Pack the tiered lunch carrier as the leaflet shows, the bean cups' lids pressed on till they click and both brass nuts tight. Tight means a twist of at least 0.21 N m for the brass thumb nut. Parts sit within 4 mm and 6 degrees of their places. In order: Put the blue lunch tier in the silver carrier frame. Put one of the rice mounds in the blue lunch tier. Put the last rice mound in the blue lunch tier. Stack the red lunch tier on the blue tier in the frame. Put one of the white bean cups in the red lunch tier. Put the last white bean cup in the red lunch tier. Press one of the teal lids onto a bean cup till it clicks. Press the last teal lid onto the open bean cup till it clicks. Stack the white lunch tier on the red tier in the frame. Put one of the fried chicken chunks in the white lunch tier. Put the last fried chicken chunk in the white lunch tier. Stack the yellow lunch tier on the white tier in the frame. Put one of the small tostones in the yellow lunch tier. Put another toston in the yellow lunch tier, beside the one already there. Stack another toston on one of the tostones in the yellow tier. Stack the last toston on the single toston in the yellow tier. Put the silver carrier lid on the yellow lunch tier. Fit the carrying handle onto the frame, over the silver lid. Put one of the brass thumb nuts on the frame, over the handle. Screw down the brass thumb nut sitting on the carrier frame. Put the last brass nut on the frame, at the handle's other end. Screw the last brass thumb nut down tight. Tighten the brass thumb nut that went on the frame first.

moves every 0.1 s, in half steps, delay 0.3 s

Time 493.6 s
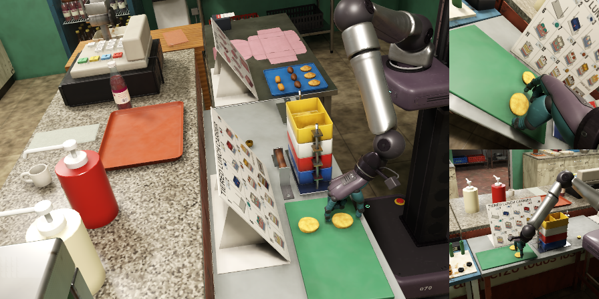C534 R559707461500600500400500491046t515505625i515588626m506544574r490540566l479539559e576589525

R503514503
R503514503t500504500i500497500
R501498501i500496500
hold
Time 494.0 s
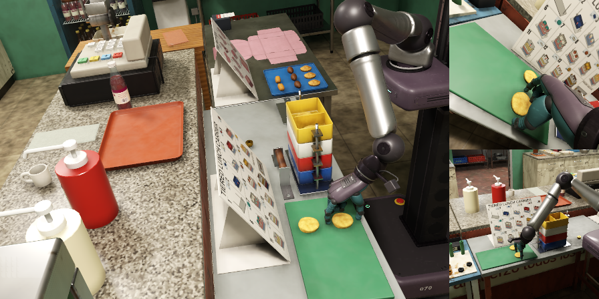C534 R559709461500600500400500492046t515505625i515588626m506544574r490540566l479539559e576591524

Rt500504500
R503498503t500504500i501496500
Ri501496500
Rt500504500i500496500
